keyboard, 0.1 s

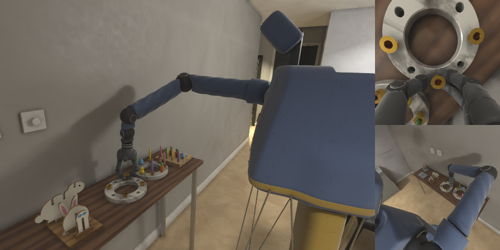R -333 610 1083, -7 100 2, -100 -7 -8, 10, tips 0 -20 176, 15 9 178, -15 16 178. Base. Camera 659, 1 26 96, 100 -3 0

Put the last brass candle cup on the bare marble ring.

> x1 thumb 0 -2 1 index 0 2 0 middle 0 1 0
